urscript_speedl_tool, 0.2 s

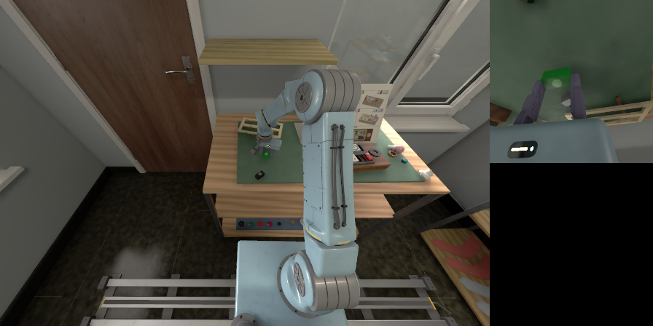R 85 576 549, -1 100 0, -94 0 33, 41. Base. Camera 636, 0 77 64, 100 0 0

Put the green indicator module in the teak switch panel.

speedl(in_tool([-0.093, -0.192, -0.061, 0.00, 0.00, 0.63]), a=5)
rq_move(144)
set_base([0.000, 0.000, 0.00])
